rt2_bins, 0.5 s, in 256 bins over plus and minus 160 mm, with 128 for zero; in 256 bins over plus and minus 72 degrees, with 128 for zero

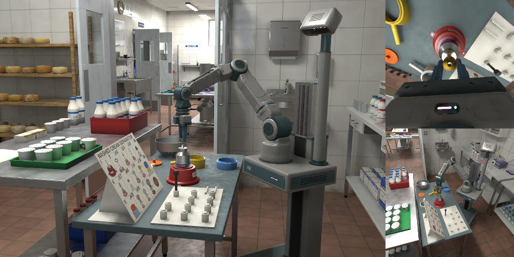R 464 -223 220, 0 0 -100, 4 100 0, 32. Base. Camera 1249 1442 609, -44 -88 -18, -89 45 0

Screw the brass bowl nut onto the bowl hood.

0 128 128 123 128 128 128 204 128 128 128
